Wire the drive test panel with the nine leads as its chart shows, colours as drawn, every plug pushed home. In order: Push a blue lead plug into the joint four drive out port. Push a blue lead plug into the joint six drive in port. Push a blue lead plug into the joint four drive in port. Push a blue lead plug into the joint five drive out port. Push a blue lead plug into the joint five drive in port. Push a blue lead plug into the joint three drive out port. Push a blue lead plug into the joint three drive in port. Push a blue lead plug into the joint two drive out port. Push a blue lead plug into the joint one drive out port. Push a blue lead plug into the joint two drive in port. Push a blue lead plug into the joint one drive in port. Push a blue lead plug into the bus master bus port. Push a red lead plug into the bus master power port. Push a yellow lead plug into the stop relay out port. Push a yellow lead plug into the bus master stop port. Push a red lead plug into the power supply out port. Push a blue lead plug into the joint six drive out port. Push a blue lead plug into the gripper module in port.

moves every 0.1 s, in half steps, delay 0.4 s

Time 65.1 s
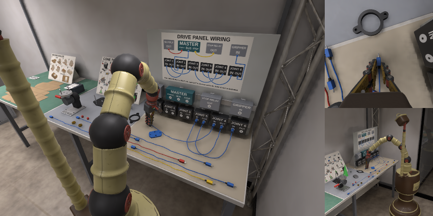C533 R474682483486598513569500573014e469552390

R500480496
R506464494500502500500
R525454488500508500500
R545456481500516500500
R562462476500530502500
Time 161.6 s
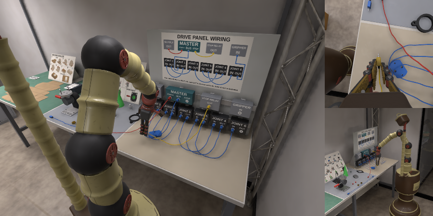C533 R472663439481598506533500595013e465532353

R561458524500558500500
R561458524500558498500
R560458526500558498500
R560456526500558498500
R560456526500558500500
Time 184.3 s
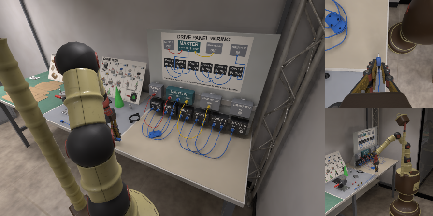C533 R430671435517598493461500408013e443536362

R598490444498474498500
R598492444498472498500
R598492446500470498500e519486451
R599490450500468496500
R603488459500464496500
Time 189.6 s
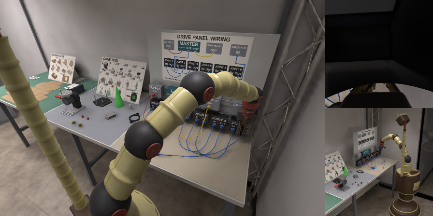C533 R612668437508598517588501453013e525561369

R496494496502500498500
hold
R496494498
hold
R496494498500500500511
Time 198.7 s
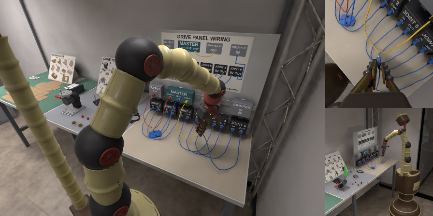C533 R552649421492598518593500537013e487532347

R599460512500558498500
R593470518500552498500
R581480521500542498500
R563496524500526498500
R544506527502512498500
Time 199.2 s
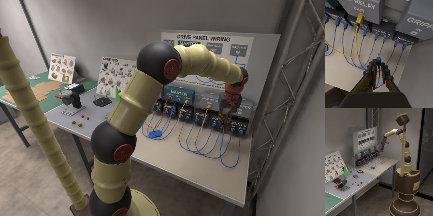C533 R580637425502598519599501484013e498536352

R525512524502504498500
R511512517
R501506508
hold
hold
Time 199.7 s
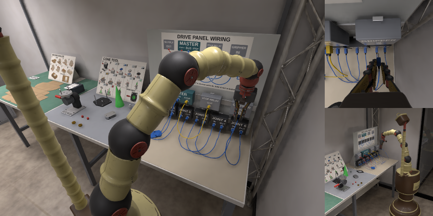C533 R600635431508598516589501454013e510544359

hold
hold
hold
hold
hold
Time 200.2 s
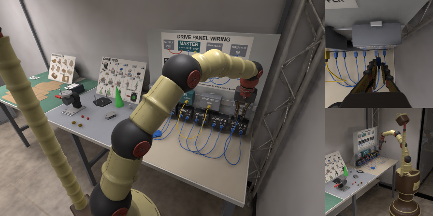C533 R601636434509598517588500453013e512546361

hold
R498496502
R499496508
R503496512
R507496514
R507496514
R507498514
R507494516502500498500
R509494521
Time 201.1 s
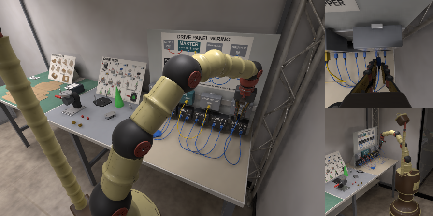C533 R602636436509598517588500453013e513547362

R511492523504500498500
R511490523
R511492521506500496500
hold
R502494504504502496500
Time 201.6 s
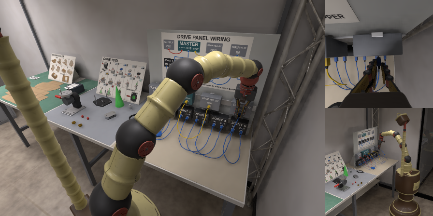C533 R604637439508598516588500453013e515550365

R496494496502502496500
R496496494
hold
R496494496500500500500
hold
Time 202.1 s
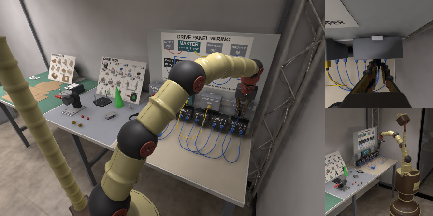C533 R605637441508598517589501454013e517551367

hold
R496494496500500500511
hold
hold
hold
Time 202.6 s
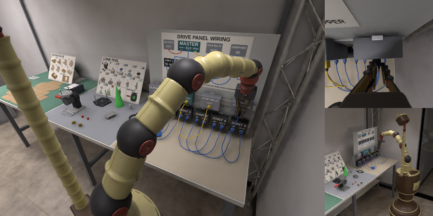C533 R605637441509598517588500453013e515550365

hold
hold
hold
hold
R498496498
R493486490
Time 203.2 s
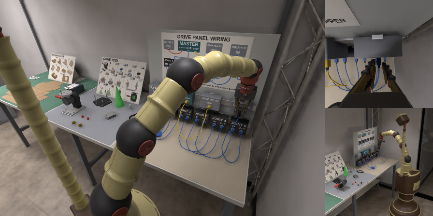C533 R604636440509598517588500453024e515549365

R489474481
R484456471
R478446463500500500536
R471440450
R466440438
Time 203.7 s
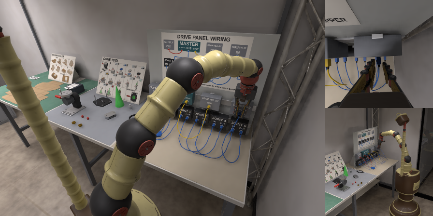C533 R604635439509598517588500453024e515549365

R461448427
R459460421
R461472425
R466476434
R471482446
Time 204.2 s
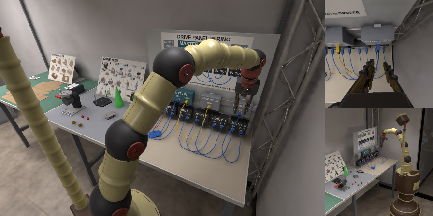C533 R597621427510598518588500453033e506540356

R477486456
R482488467
R485490477
R491494487
hold
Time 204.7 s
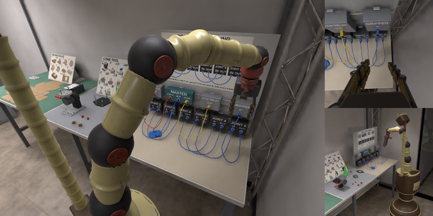C533 R588615409510598518588500453060e493531343

R500496498
hold
hold
hold
hold
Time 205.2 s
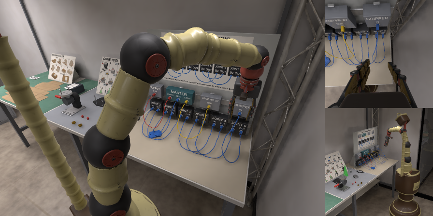C533 R586614405509598517588500453060e490529341

hold
hold
hold
hold
hold
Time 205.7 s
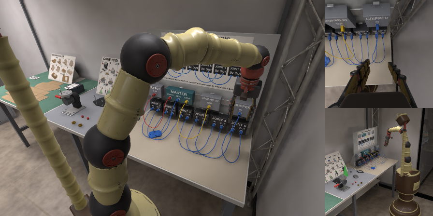C533 R586614405509598517588500453060e490529341

hold
hold
hold
hold
hold
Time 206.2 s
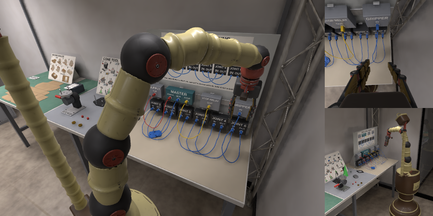C533 R586614405509598517588500453060e490529341

done
